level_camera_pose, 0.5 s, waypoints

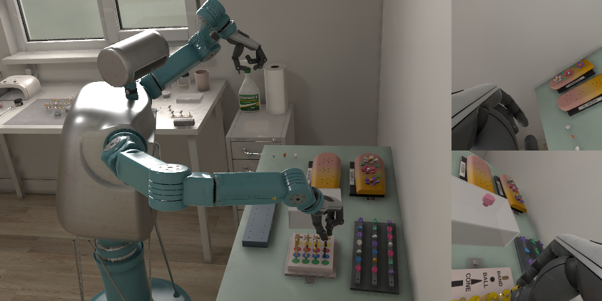R 187 816 1104, 5 100 3, 84 -6 55, 1, tips 15 32 125, 16 52 126, 6 44 71. L 29 544 1617, 0 100 0, -100 0 -9, 7, tips 18 -31 106, 18 -63 108, 7 -43 74. Base. Camera 879, -4 45 89, 100 9 0
R547704526505600503584494555001t500500500i500500500m500500500 L507636654500600500400500491007t500500500i500500500m500500500 B500500500

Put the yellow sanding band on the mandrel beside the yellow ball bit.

R547704526505600503584494555011t500495499i498512501m500500502 Li501500500
